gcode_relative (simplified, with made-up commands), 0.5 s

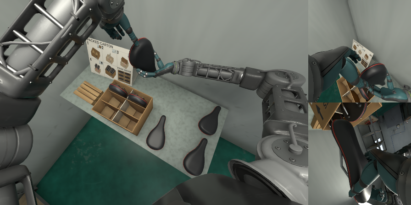R 579 -195 454, 77 46 45, -35 89 -31, 96, tips 16 -13 123, 22 106 123, 4 111 123, -12 108 121. L 574 -133 602, -6 -34 -94, -94 -29 16, 74, tips 15 -2 124, 24 -91 126, 6 -91 125, -10 -40 66. Base. Head -30 68. Camera 209 -29 896, 32 -19 -93, -50 -86 0

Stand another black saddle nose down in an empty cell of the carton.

T1 G91 G1 X0.0 Y0.0 Z0.0 A0.0 B0.0 C0.0 S91.4
T2 G91 G1 X2.4 Y-6.5 Z3.5 A-0.3 B0.8 C1.6 S72.1
T2 M100 (thumb) -0.1 -2.5 0.0
T2 M100 (index) 0.0 2.0 0.0
T2 M100 (middle) 0.0 2.6 0.0
